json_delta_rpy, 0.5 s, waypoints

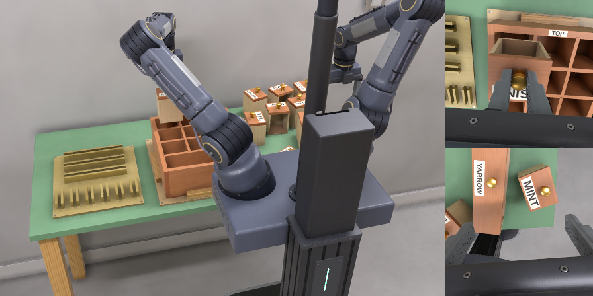R 320 -256 245, 0 0 -100, 1 -100 0, 110. L 524 287 262, 0 0 -100, -2 -100 0, 18. Base. Camera -1039 509 1147, 78 -21 -59, -26 -97 0

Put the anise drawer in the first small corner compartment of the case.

{"left": {"position": {"x": 5.0, "y": 13.3, "z": -9.6}, "rotation": {"roll": 0.2, "pitch": -0.1, "yaw": -0.1}, "grip": 0.00}, "base": {"forward": 0.1, "left": 0.0, "turn_left": 0.0}}
